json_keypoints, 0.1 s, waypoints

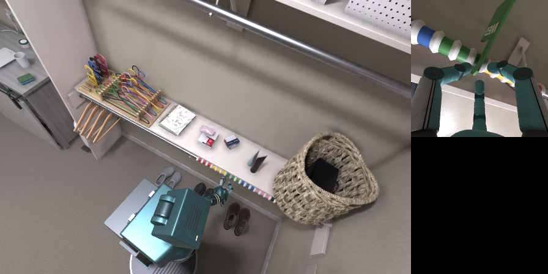R 83 534 931, -18 93 -33, -98 -18 3, 31, tips 0 -24 152, 21 12 152, -21 12 153. Base. Camera 132 -117 2320, -21 51 -83, 82 55 14
{"arm": {"points": [105.0, 423.3, 970.5, 108.2, 539.1, 930.3, 58.3, 529.8, 931.6], "thumb": [0.0, -23.6, 152.0], "index": [20.6, 11.9, 152.4], "middle": [-20.6, 11.9, 152.7]}, "base": [0.0, 0.0, 0.000]}

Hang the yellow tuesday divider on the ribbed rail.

{"arm": {"points": [91.6, 374.2, 994.5, 95.1, 490.3, 955.2, 45.2, 481.0, 955.9], "thumb": [0.0, -23.1, 151.2], "index": [20.6, 11.5, 152.3], "middle": [-20.5, 11.9, 153.0]}, "base": [-0.1, 0.0, -0.001]}
